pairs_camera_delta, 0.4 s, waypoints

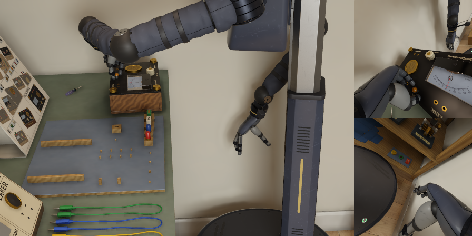R 300 116 2309, 37 86 37, -92 28 27, 96, tips 15 -12 123, 21 106 124, 4 106 125, -13 107 122, -28 104 102. L -209 -152 2041, 4 90 44, -46 40 -79, 14, tips 15 -26 124, 15 -68 125, 7 -44 72, -9 -40 65, -22 -39 59. Base. Camera 1658, -4 -90 -44

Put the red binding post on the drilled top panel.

R: position x=+0 y=+0 z=+0 rotation rx=-0.2 ry=-0.1 rz=+0.1 thumb thumb_x=+0 thumb_y=+0 thumb_z=+0 index index_x=+0 index_y=+0 index_z=+0 ring ring_x=+0 ring_y=+0 ring_z=+0 | L: position x=+1 y=-4 z=-6 rotation rx=+0.0 ry=+0.0 rz=+0.1 grip=-13 thumb thumb_x=+1 thumb_y=-13 thumb_z=-3 index index_x=+2 index_y=+9 index_z=-2 middle middle_x=-1 middle_y=+0 middle_z=-2 ring ring_x=-1 ring_y=+0 ring_z=-2 little little_x=+1 little_y=+0 little_z=-3 | base forward=+0 left=+0 turn_left=+0.1
